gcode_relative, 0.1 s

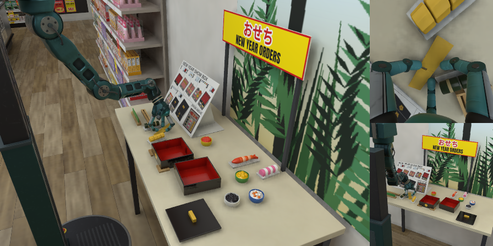R 526 39 4, 0 0 -100, -50 86 0, 42, tips 0 -30 141, 25 14 141, -25 14 141. Base. Camera 23 -1230 810, 39 78 -49, 89 -46 -2

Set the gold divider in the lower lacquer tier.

G91 G1 X0.0 Y0.0 Z0.0 A0.0 B0.0 C0.0 S44.9
M100 (thumb) 0.0 -2.1 0.4
M100 (index) 1.3 0.6 0.3
M100 (middle) -1.8 0.9 0.2
